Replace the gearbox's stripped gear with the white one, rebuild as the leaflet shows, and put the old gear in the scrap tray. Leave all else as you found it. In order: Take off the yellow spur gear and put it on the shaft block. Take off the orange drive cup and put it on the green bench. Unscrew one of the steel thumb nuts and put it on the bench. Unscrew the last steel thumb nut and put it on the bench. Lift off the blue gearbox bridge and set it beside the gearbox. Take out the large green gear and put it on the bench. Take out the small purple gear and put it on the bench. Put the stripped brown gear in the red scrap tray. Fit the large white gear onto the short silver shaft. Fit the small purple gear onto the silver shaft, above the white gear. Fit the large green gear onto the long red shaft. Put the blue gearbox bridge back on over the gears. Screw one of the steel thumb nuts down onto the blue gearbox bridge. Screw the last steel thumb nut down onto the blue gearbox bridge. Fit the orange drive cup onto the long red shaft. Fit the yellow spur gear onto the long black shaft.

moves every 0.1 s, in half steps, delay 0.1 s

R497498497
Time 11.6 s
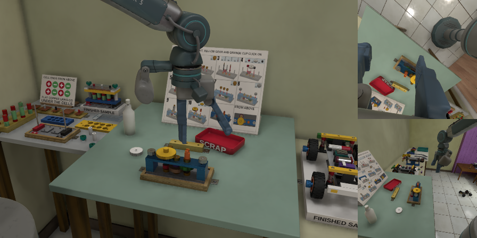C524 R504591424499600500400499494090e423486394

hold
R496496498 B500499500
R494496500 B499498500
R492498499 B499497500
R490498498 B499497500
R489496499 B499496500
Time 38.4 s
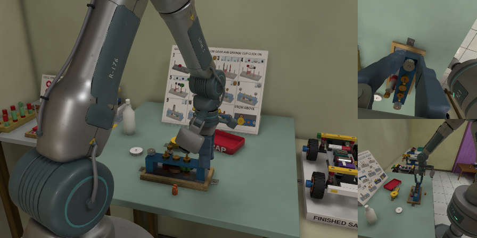C524 R517628455501600500470501405029e480490404

R491498511
R526498499
R545498488
R532496483
R505498485
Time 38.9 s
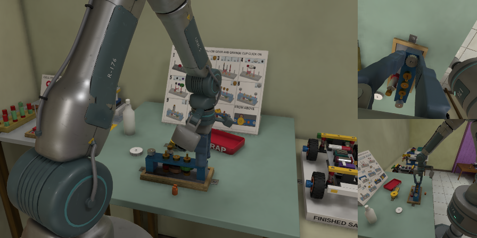C524 R519628455500600500470500404028e483491404

R470498496
R451496508500500500500
R464496513
R491498511
R526498499
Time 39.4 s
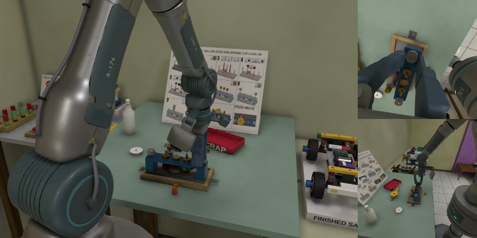C524 R513628457501600500470500405028e480491405

R545498488
R532496483
R505498485
R469498495
R451496508
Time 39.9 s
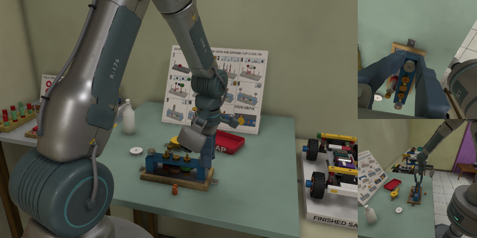C524 R519628454500600500470500405028e482491403

R462496514
R489498512
R526498499
R545498488
R532496483
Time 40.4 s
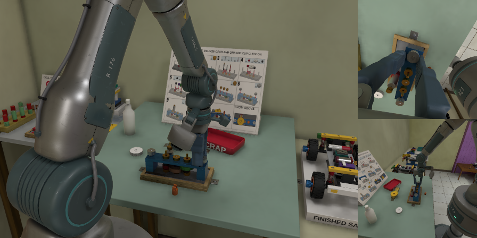C524 R517628456500600500470500404028e482491404

R505496485
R470496496
R451498508
R464498513
R491498511
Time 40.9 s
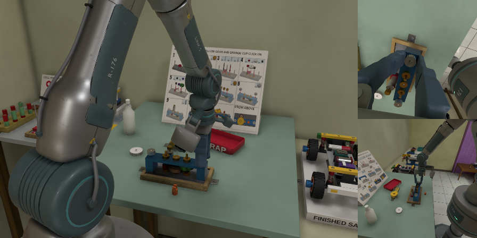C524 R514627456500600500470500405028e480490404

R526498499
R545498488
R532496483
R505496485
R470496496
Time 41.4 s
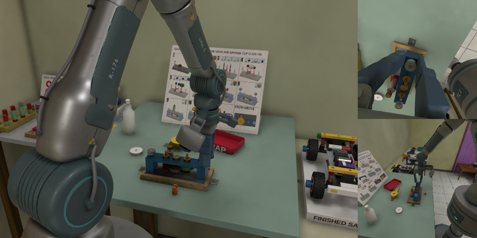C524 R520627455500600500470500405028e483491403

R451498508
R462498514
R488498510
R514498504500494500500
R524498495500490500500
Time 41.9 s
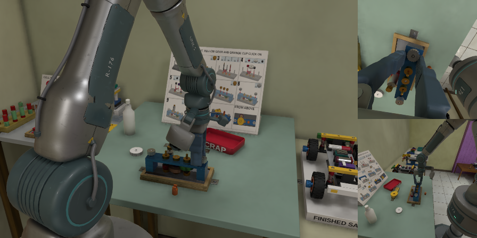C524 R514627457500600500471500404028e480491405

R517496496
R507496499
R501496502502498499500
hold
hold
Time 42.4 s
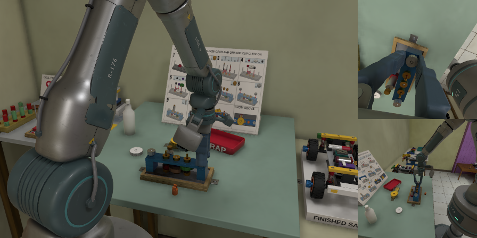C524 R517627456500600500475500403028e481491404

R511496498500506500500
R520496493500510500500
R515496487502508499500
R498496486
R469496495
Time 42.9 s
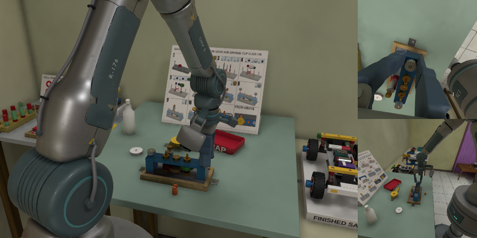C524 R520627455500600500470500404028e482491403

R451498508500500500500
R464498513
R491498511
R526498499
R545498488
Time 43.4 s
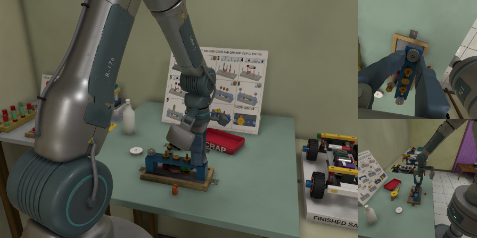C524 R514627457500600500470500405028e481491404

R532496483
R505496485
R470498496
R450498509
R462498514
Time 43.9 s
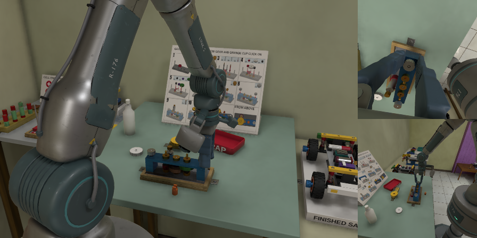C524 R517627455500600500470500405029e480490404

R491498511
R526498499
R545496488
R532496483
R505498485
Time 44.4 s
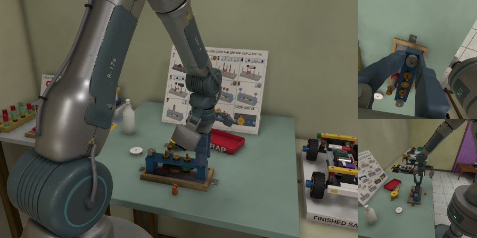C524 R519627455500600500470500405028e483491404

R470498496
R451496508
R464496513
R491498511
R526498499
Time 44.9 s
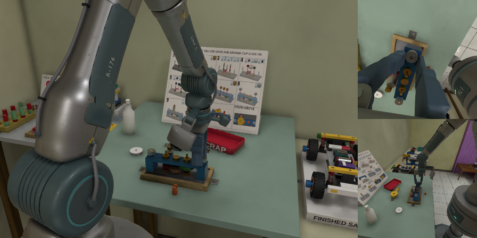C524 R513627457501600500470500405028e480490404

R545498488
R532496483
R505496485
R470496496
R451498508
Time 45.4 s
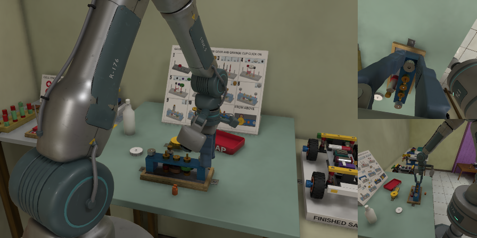C524 R519627454500600500470500405029e481490403

R464498513
R491498511
R526498499
R545498488
R532496483
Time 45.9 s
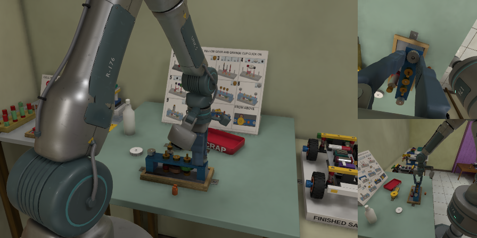C524 R517627456500600500470500405028e482491404

R505498485
R470498496
R451496508
R464496513
R491498511
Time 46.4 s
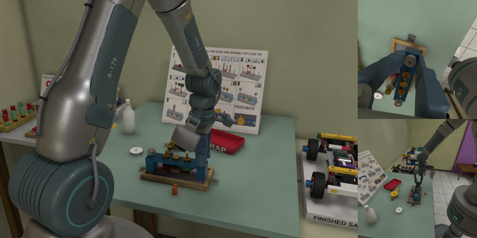C524 R514627456500600500470500405028e479490404

R526498499
R545498488
R532496483
R505496485
R470498496
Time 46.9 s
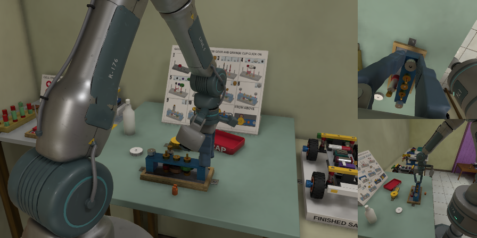C524 R520627455500600500470500405028e482491403

R451498508
R462498514
R489498512
R526498499
R546498486
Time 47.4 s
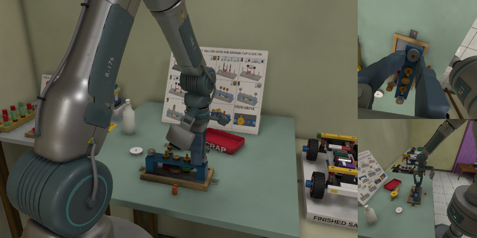C524 R514627457500600500470500405028e481491404

R534496481
R505496485
R469496495
R450498509
R462498514
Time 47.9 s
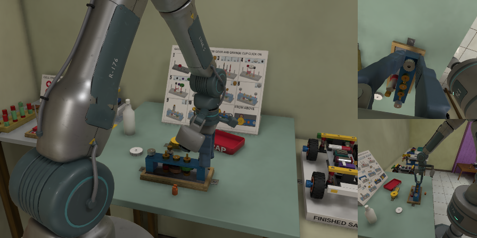C524 R517627455500600500470500405029e480490403

R491498511
R526498499
R545498488
R532496483
R510498484
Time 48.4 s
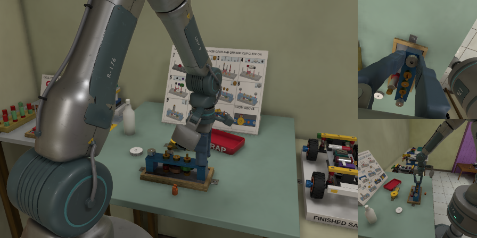C524 R519627455500600500470500405028e483491403

R495498488
hold
R496496495
hold
R492496497
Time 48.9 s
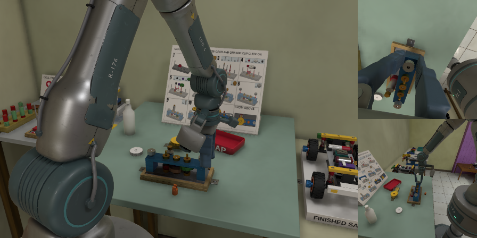C524 R520627454500600500470500405029e482490403

R471498504
R454498511
R462498514
R489498512
R526498499
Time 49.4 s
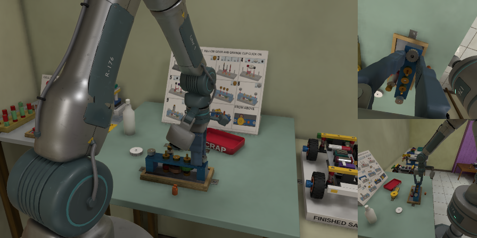C524 R514627457501600500470500405028e479490404

R545498488
R531496481
R503496485
R469496495
R451498508
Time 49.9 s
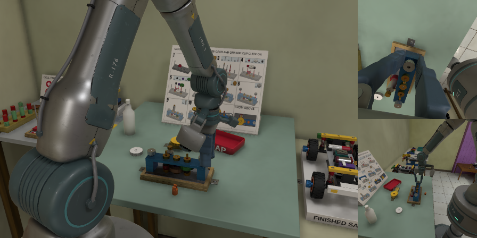C524 R518627455500600500470500405029e481490403

R465498514
R492498512
R526498499
R544498486
R531498481
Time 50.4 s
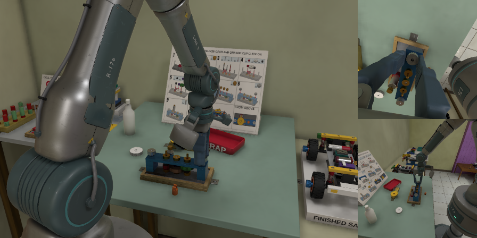C524 R518627456500600500470500405028e482491404

R503498485
R470496496
R451496508
R465498514
R492498512
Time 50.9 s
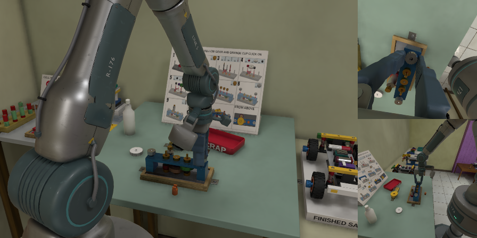C524 R513627456501600500470500405028e479490404

R527498501
R545498488
R532498483
R504498483
R469496495
